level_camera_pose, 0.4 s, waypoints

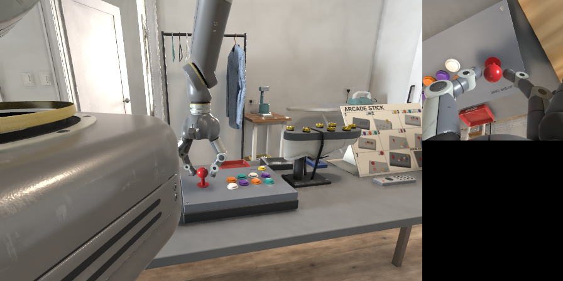R -31 263 610, 0 100 0, -97 0 25, 38, tips 0 -32 176, 30 125 156, 0 29 178, -30 124 157. Base. Camera 377, 0 27 96, 100 2 0
R492566403500600500403500525038t500500500i500500500m500500500r500500500 B500500500

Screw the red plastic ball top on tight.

R492566403500600500409500459030t500505500m500496500
